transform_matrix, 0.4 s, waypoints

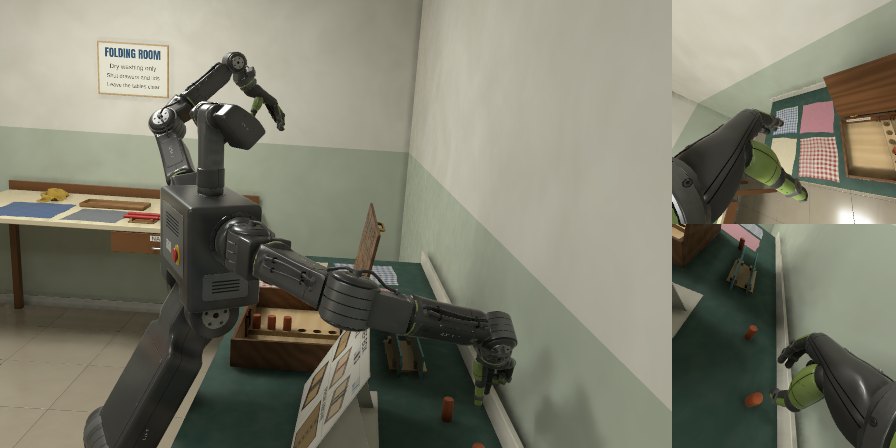R 453 -515 168, 2 7 -100, 77 63 5, 40, tips 15 19 124, 24 74 125, 6 74 125, -10 41 66, -21 39 59. L 346 475 635, 0 0 -100, -100 0 0, 96, tips 15 12 123, 21 -106 124, 4 -106 125, -13 -107 122, -28 -104 102. Base. Camera -382 -1327 777, 48 85 -23, 88 -48 6
right matrix: -0.632 0.775 0.016 0.453 0.774 0.630 0.066 -0.515 0.042 0.054 -0.998 0.168; gripper: 0.040; thumb: 0.015 0.019 0.124; index: 0.024 0.074 0.125; middle: 0.006 0.074 0.125; ring: -0.010 0.041 0.066; little: -0.021 0.039 0.059
left matrix: 0.000 -1.000 -0.001 0.346 -1.000 0.000 -0.001 0.475 0.001 0.001 -1.000 0.635; gripper: 0.096; thumb: 0.015 0.012 0.123; index: 0.021 -0.106 0.124; middle: 0.004 -0.106 0.125; ring: -0.013 -0.107 0.122; little: -0.028 -0.104 0.102
base: 0.000 0.000 0.000

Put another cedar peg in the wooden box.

right matrix: -0.606 0.795 0.012 0.448 0.795 0.606 0.014 -0.531 0.004 0.018 -1.000 0.122; index: 0.024 0.075 0.125; ring: -0.010 0.041 0.067
